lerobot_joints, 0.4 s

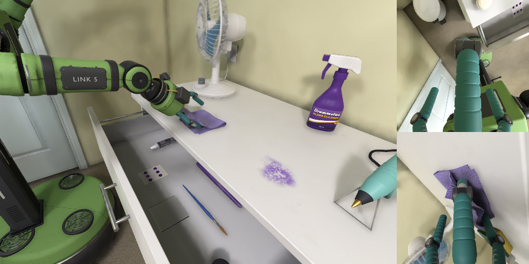R joints 65 92 -75 96 89 -30 90, 541 -506 243, 76 6 -64, -64 -5 -76, 76. L joints 138 -10 -109 34 140 -115 47, 452 -30 561, 0 0 -100, 0 -100 0, 102. Torso joints 596. Camera 240 -963 515, 49 70 -52, 83 -56 3
{"right_j1.pos": 65.4, "right_j2.pos": 91.5, "right_j3.pos": -75.2, "right_j4.pos": 96.4, "right_j5.pos": 89.1, "right_j6.pos": -30.2, "right_j7.pos": 90.5, "right_grip.pos": 75, "left_j1.pos": 138.4, "left_j2.pos": -9.9, "left_j3.pos": -109.2, "left_j4.pos": 33.8, "left_j5.pos": 139.8, "left_j6.pos": -114.9, "left_j7.pos": 46.9, "left_grip.pos": 100, "t1.pos": 596.5}

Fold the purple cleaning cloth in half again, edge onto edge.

{"right_j1.pos": 64.8, "right_j2.pos": 98.1, "right_j3.pos": -75.0, "right_j4.pos": 103.2, "right_j5.pos": 89.3, "right_j6.pos": -32.5, "right_j7.pos": 92.7, "right_grip.pos": 75, "left_j1.pos": 138.4, "left_j2.pos": -9.9, "left_j3.pos": -109.2, "left_j4.pos": 33.9, "left_j5.pos": 139.8, "left_j6.pos": -114.9, "left_j7.pos": 47.0, "left_grip.pos": 100, "t1.pos": 596.5}
